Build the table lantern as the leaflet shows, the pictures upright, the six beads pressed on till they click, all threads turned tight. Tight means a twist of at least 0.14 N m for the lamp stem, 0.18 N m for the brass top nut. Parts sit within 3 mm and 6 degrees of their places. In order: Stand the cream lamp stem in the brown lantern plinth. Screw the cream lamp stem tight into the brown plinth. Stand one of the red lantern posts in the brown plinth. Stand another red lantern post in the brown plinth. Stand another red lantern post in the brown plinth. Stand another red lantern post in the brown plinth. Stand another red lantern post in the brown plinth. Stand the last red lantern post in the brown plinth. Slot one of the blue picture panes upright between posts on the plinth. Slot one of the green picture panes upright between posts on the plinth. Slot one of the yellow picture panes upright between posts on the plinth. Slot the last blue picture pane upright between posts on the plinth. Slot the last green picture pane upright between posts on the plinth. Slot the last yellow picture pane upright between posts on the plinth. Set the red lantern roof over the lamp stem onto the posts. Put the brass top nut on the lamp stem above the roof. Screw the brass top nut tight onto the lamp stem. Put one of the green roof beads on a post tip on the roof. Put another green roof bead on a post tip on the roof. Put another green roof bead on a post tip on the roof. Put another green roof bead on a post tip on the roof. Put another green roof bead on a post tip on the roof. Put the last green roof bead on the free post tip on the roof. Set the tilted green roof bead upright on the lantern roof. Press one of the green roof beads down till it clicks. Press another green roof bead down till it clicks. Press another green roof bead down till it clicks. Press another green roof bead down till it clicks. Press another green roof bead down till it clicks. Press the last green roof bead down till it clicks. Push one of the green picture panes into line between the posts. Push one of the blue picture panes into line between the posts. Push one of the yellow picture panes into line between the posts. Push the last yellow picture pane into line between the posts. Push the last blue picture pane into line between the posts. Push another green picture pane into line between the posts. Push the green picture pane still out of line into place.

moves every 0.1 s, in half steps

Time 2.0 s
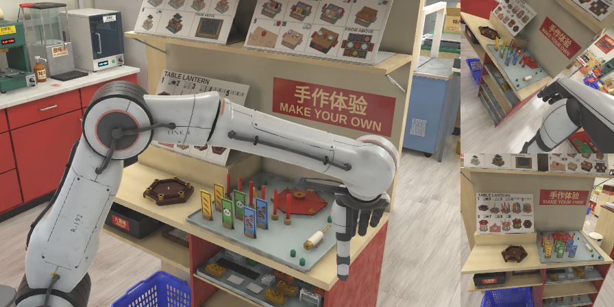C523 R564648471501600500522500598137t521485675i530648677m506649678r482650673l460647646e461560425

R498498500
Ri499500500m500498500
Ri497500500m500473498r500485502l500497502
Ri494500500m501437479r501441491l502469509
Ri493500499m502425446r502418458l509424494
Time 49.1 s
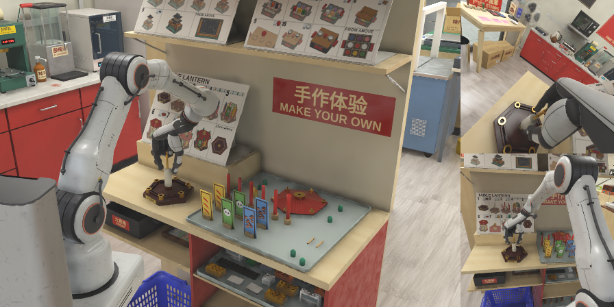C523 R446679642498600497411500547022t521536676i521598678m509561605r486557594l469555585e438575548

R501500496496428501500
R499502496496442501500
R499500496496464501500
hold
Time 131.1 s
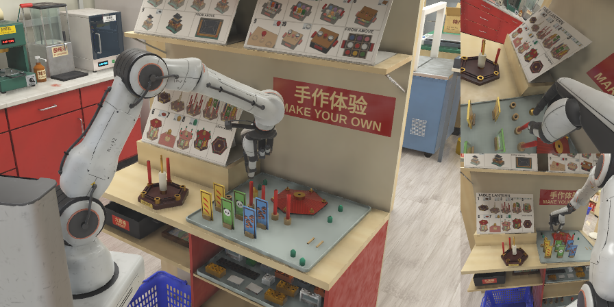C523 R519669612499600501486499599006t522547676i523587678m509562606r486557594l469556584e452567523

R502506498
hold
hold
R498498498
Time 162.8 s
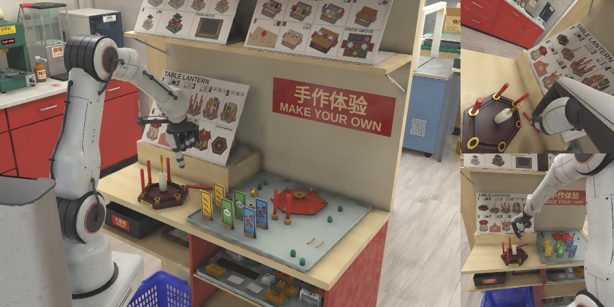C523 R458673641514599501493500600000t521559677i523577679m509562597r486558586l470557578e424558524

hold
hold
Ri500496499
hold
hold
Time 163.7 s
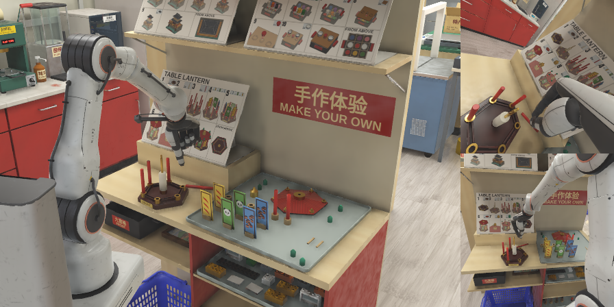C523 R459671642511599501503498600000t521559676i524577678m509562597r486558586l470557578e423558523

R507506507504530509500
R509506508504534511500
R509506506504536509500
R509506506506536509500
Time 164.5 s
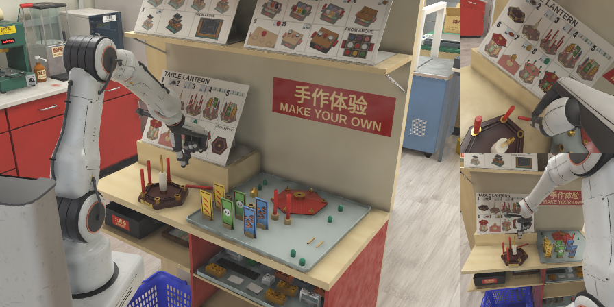C523 R461675646496600506554497584000t521559676i524577679m509562597r486558586l470557578e423559527

R509504506504536509500
R507504505504536509500
R507506505504538509500
R507508507506538509500
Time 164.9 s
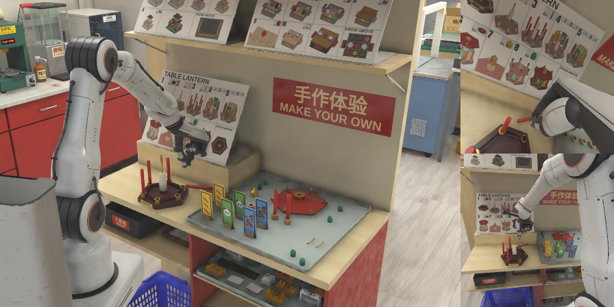C523 R463677648491599512575499566000t521559676i524577679m509562597r486558586l470557578e423560530

R507506507506536509500
R507506505504536511500
R507506505504536511500
R507506505504536509500
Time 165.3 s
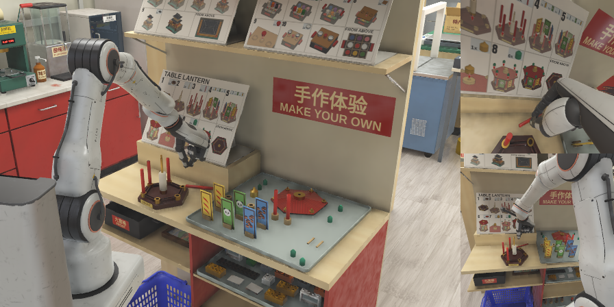C523 R464678650486597519590504543000t521559676i524577679m509562597r486558586l470557578e423562533

R505506505504536509500
R505508505504536509500i500498499
R507506507504536509500t500503499
R507506505504536511500
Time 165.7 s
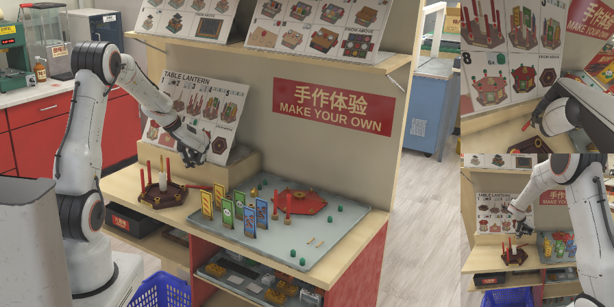C523 R465680653485595527598511517000t521559676i523577678m509562597r486558586l470557578e423564538

R505506505506534511500
R505508505506534509500
R505508505504536509500
R505506507504536511500
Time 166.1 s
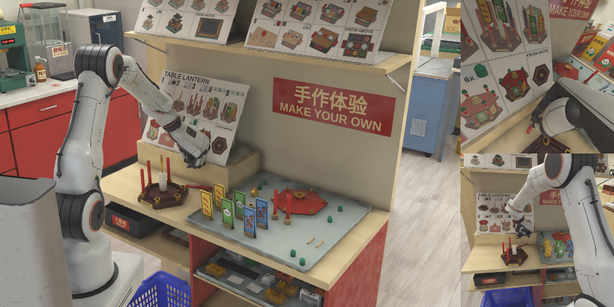C523 R467682655486593535598519490000t521559676i523577678m509562597r486558586l470557578e423567542

R505506507504536511500
R505506507504536511500
R505508505504534511500
R505508505504534511500
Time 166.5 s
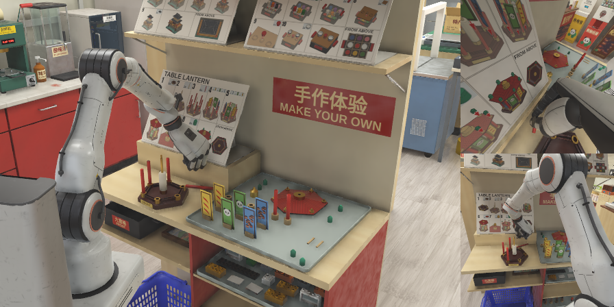C523 R468684657488590542589528465000t521559676i523577678m509562597r486558586l470557578e424571547

R505514505504532509500
R505524505504530509500
R504534503503520507500
R502536500502508502500
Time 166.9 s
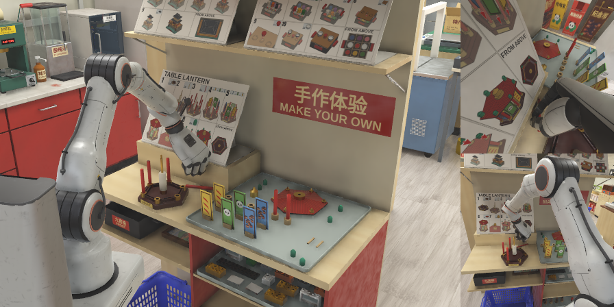C523 R469690658492589546579534449000t521559676i523577678m509562597r486558586l470557578e425575553

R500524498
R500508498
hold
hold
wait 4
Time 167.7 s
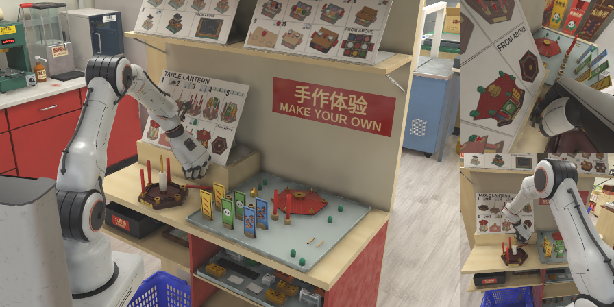C523 R469692659492588546579534449000t521559676i523577678m509562597r486558586l470557578e425576554

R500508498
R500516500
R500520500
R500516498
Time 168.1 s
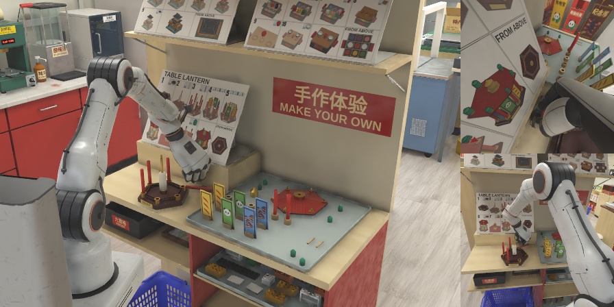C523 R469696659492589546579534449000t521559676i523577678m509562597r486558586l470557578e426577555

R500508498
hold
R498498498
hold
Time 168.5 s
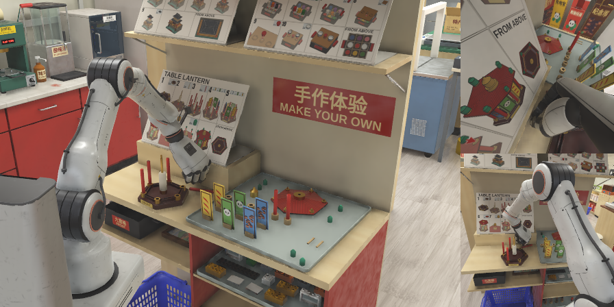C523 R469697659492588546579534449000t521559676i523577678m509562597r486558586l470557578e426578556

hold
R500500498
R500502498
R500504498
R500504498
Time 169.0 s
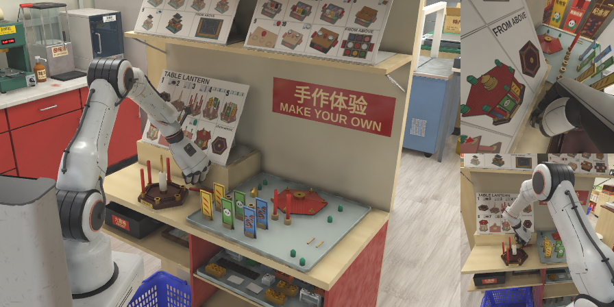C523 R469697659492588546579534449000t521559676i523577678m509562597r486558586l470557578e426578556

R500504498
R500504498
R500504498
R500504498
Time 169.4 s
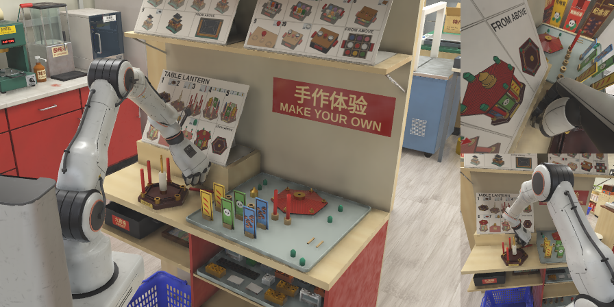C523 R469699659492588546579534449000t521559676i523577678m509562597r486558586l470557578e426579556

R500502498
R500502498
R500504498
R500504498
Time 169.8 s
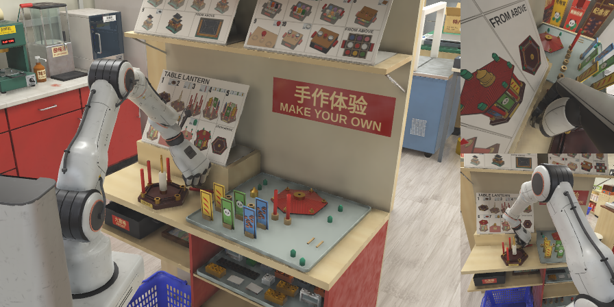C523 R469700659492588546579534450000t521559676i523577678m509562597r486558586l470557578e426579557

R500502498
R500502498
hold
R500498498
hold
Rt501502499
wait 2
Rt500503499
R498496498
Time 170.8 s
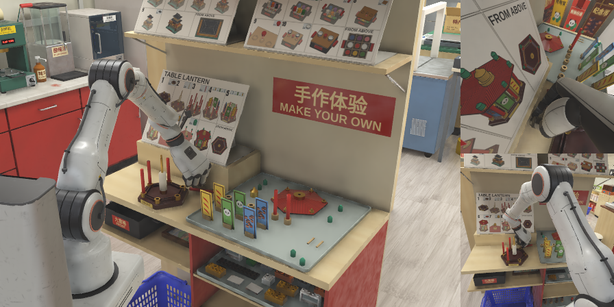C523 R469700659492588546579534449000t521558676i523576678m509562597r486558586l470557578e426579557

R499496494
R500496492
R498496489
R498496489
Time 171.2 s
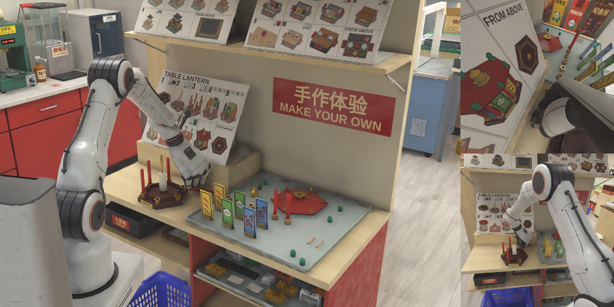C523 R469700657492588546579534450000t521558676i523576678m509562597r486558586l470557578e426578556

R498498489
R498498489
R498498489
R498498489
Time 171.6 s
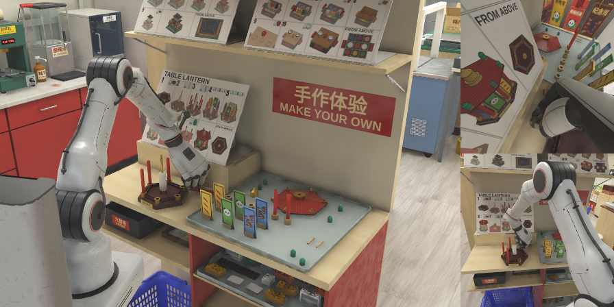C523 R468700655492588546579534450000t521558676i523576678m509562597r486558586l470557578e426577555

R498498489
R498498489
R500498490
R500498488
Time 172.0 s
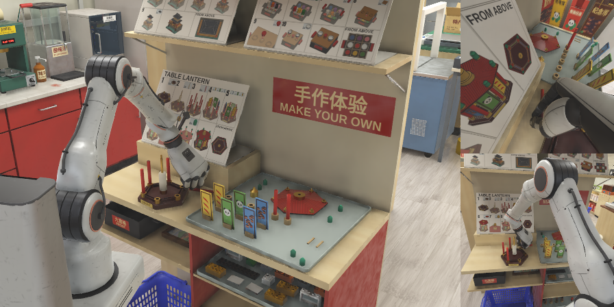C523 R468700653492588546579534450000t521558676i523576678m509562597r486558586l470557578e425576553

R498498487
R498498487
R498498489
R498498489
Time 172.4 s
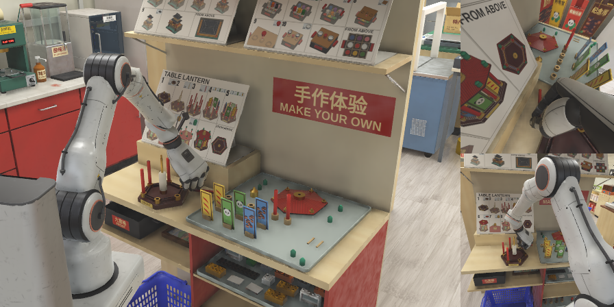C523 R467700651492588546579534450000t521558676i523576678m509562597r486558586l470557578e425575552

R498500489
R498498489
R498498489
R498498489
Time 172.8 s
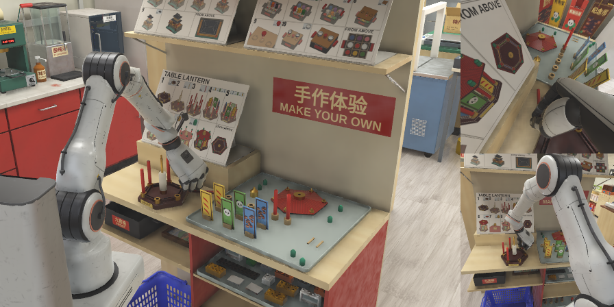C523 R467700649492588546579534450000t521558676i523576678m509562597r486558586l470557578e425573551

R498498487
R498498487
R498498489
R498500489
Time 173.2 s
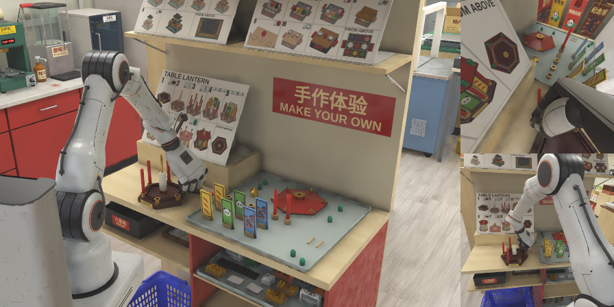C523 R467700647492588546579534450000t521558676i523576678m509562597r486558586l470557578e425572550

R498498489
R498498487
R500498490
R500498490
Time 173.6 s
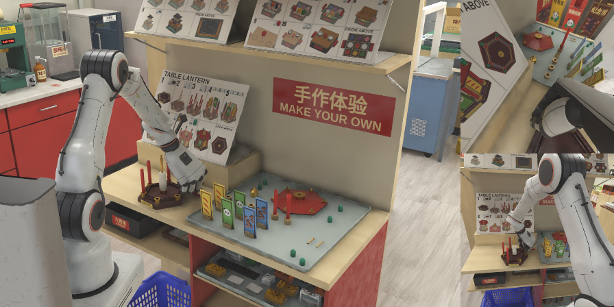C523 R466700645492588546579534450000t521558676i523576678m509562597r486558586l470557578e424571548

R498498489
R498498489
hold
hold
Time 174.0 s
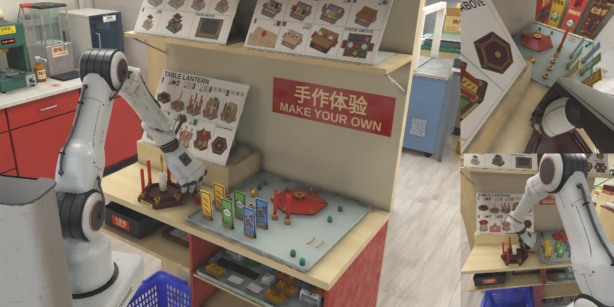C523 R466699644492588546579534450000t522558676i523576678m509562597r486558586l470557578e424571547

Rt500507498i501494498
Rt500505499i501496499m500501496r499501497l500501497
R501498506t500503499i501498499m500501497l500501498
R503492517m500500499r500501499
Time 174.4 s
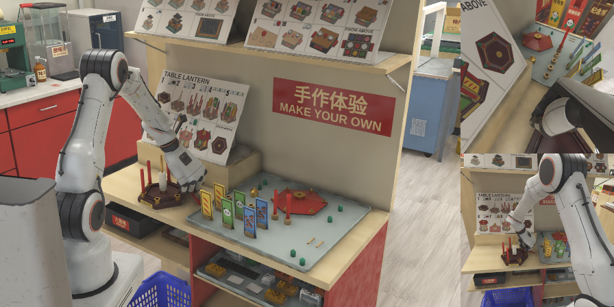C523 R466699645492588546579534449000t522559676i524577678m509563594r486559584l469558576e424571548

R503472517m500500502r500500501l501500501
R502450509l501499501
R502420502500496500500i500498500m500500501r500500501
R501404496500492498500
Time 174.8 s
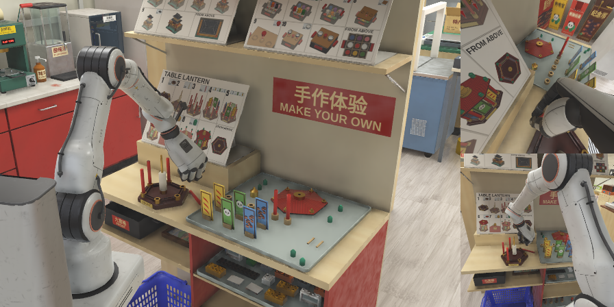C523 R467686647491588546581533451000t522559676i524577678m509562596r486559585l470557577e424569545

R502410488501480496500
R503430482500468492500i500497499
R506448481500464490500
R506462481502464490500
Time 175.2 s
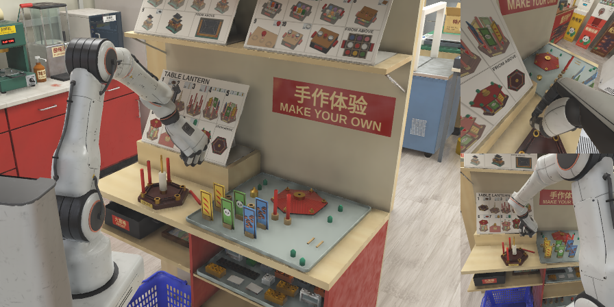C523 R467672644486589543592528471000t522559676i524577678m509562596r486559585l470557577e422562533

R506472481501464492500
R504474480501462492500
R502474480502464490500
R504474480502464490500
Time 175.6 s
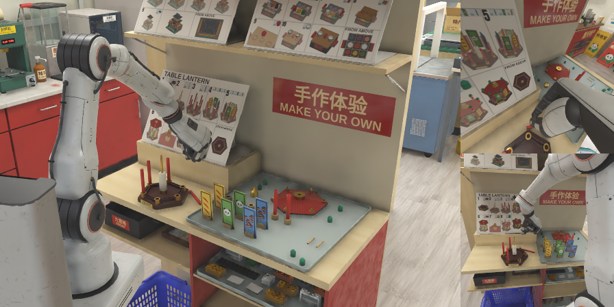C523 R468667639481590539598521499000t522559676i524577678m509562596r486559585l470557577e421558523

R504474480502464490500
R504474480502464490500
R504474480501464492500
R503474482501464492500
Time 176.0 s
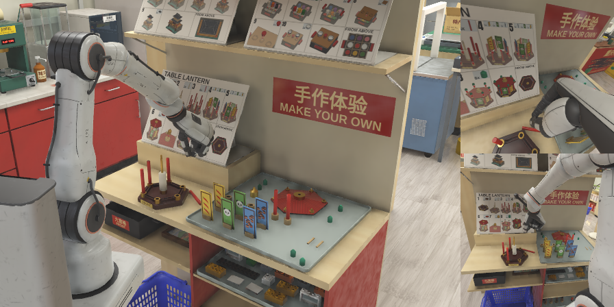C523 R468661635477591534595514526000t522559676i524577678m509562596r486559585l470557577e420555515

R503474482501464492500
R504474480500464490500
R503474482502464490500
R501474482501462492500
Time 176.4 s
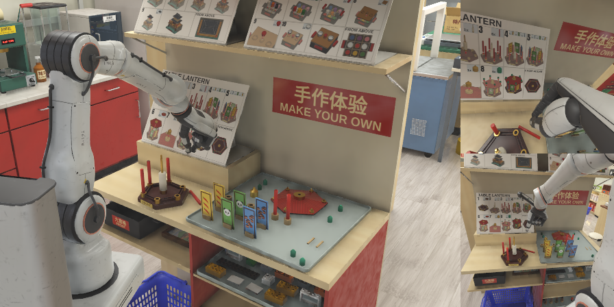C523 R469656631476593528585507552000t522559676i524577678m509562596r486559585l470557577e419554508

R501474482501462492500
R501476482501464492500
R503476482501466492500
R503478484501468494500
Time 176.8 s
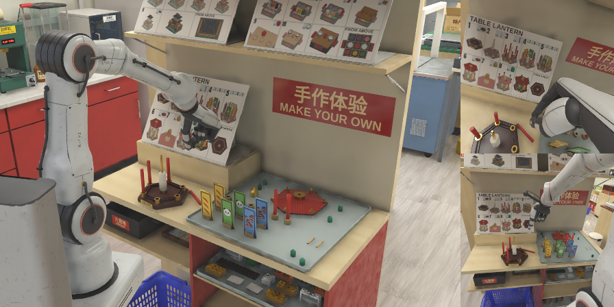C523 R469651627476595522569501572000t522559676i524577678m509562596r486559585l470557577e418553504

R500484488501476496500
R500492492501484496500
R499498496500492498500
hold
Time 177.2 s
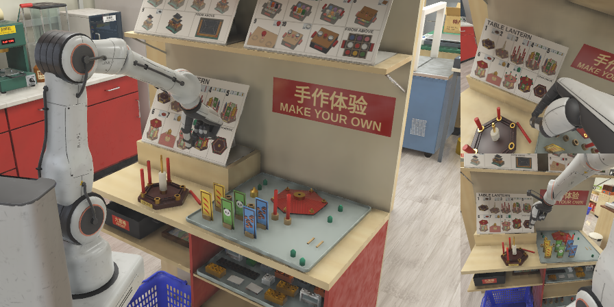C523 R469650626476595519561499579000t522559676i524577678m509562596r486559585l470557577e418553503

hold
R500498498500500500500t500502499
Ri501498499
hold
hold
Ri500498500
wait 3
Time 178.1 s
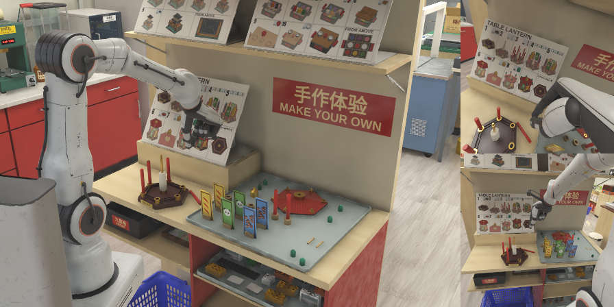C523 R469650626476595519561500579000t522558675i524577679m509562596r486559585l470557577e418553503

Rt500503500i500498499
hold
hold
Rt500503499
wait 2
Rt500500499i500501501
Rt500486503i498520504m500500502r500500501l501500501
Rt499463505i497546503m500500503r500500503l501500502
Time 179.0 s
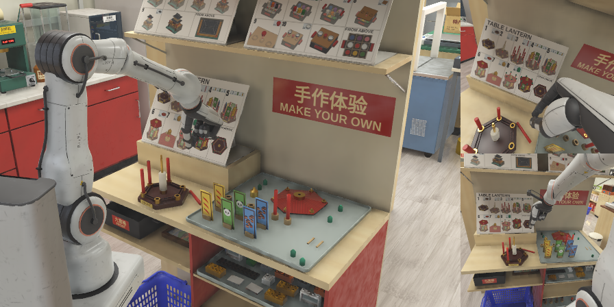C523 R469650626476595519561500579000t521556676i523584680m509562597r486559586l470557578e418553503

Rt501447503i498553499m500500503
Rt501448498i500547494m500500503r499501504l500500504
Rt501465496i501527494m500499506r499500503
Rt500479495r500500503
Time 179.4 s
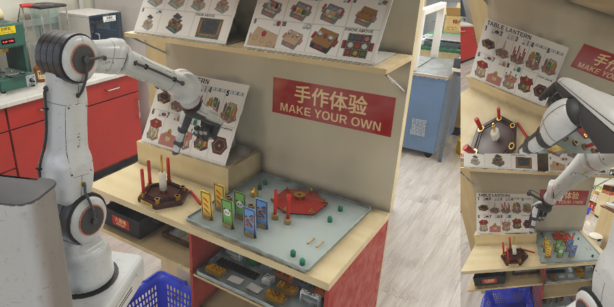C523 R469650626476595519561500579090t522493678i522646677m509562602r486559590l470557582e418553503

Rr500499502l500499502
Rr500499502
hold
R500504498t499500500r500499502l501500501
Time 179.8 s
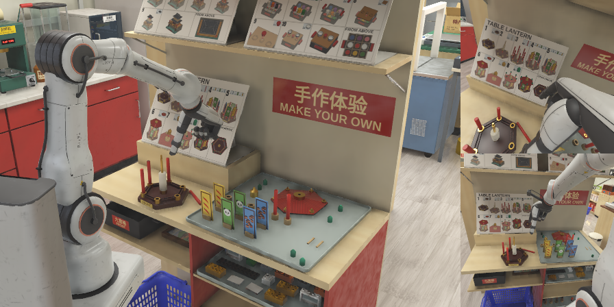C523 R469650626476595519561500579101t522484675i522649676m509561605r486558593l469556584e418553503

R500516498r500499501e500516500
R500532500e500534500
R498544500t500501500e500542500
R498550498e502542502
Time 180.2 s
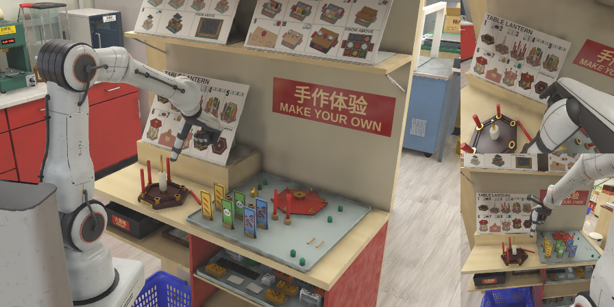C523 R469656626476595519561500579100t521484675i522649676m509561605r486557594l470556585e418559503

R500546498e502542502
R500540498e500542500
R500536498e500540500
R500536498e500540500
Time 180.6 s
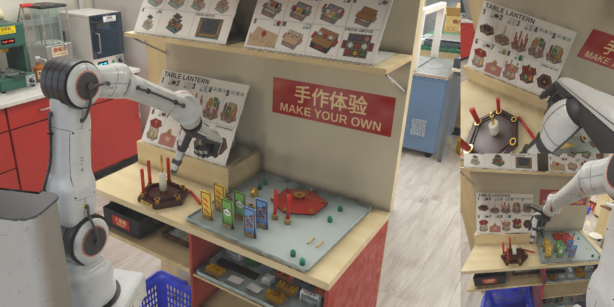C523 R469666626476595519561500579100t521485675i522649676m509561605r486557594l470556585e418568504

R500530500e498540498
R500514500e497528495
hold
hold
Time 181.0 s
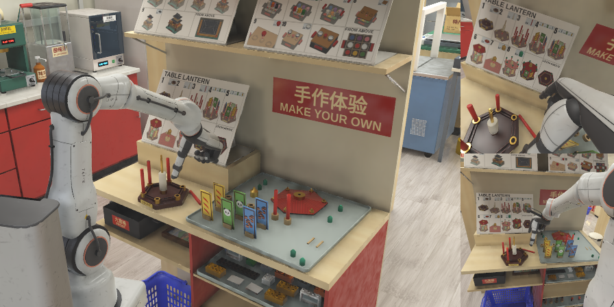C523 R470670626476595519561499579100t521485675i522649676m509561605r486557594l470556585e418574503

hold
hold
R498500498
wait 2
R500498498498502498500t500505502i499493502
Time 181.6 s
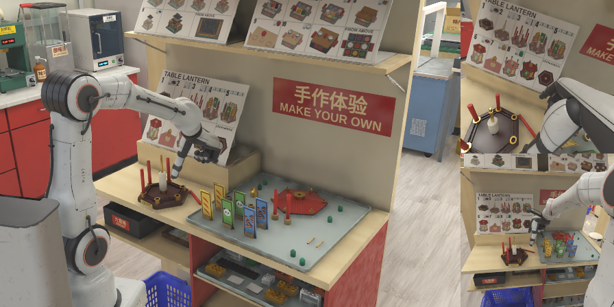C523 R469670626476595519561500579100t521485675i522649676m509561605r486557594l470556585e418574503

R502498498495504495500t500513502i499487502
R502500498491504492500t500516501i500483501
R504504499490506490500t500511500i500488500
R502506498490508490500i500490500
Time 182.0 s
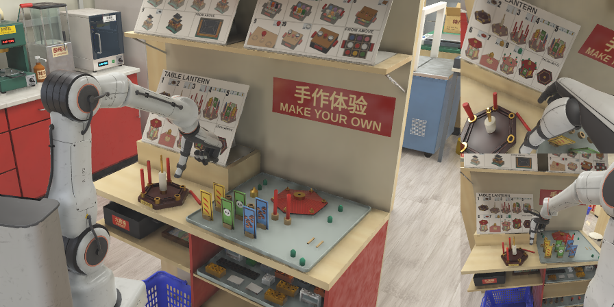C523 R470671626481597515564501577074t521500679i521630678m509561605r486557594l470556585e417574503

R504506499490508490500i500488500
R504506499490506490500t500501498i500489500
R504508499490506490500t500508500i500489498
R502508498490508490500t500511500i500488489
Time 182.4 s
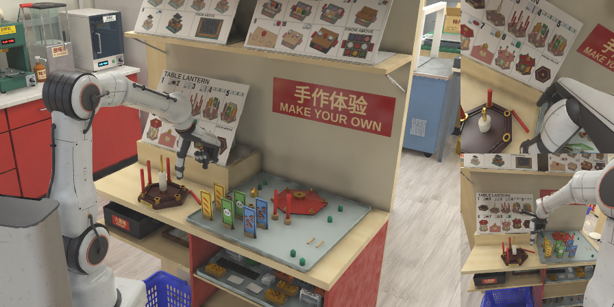C523 R472673625489599508568502573063t521504677i521616678m509561605r486557594l470556585e418574505

R504506499490508488500t500511500i501488483
R502506498490506488500t500510500i502489483
R504508499490506490500t500509497i502490490
R504510499490508490500t500510491i502490496
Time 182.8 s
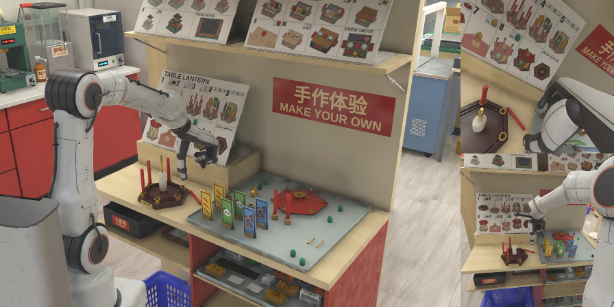C523 R473674625497600501572501569040t522518676i523598657m509561605r486557594l470556585e418574508

R504512499488508490500t501511483
R502514498488506490500t502511482i501495500
R504518499490506490500t501510488i500496500
R504524499490508488500t501510495
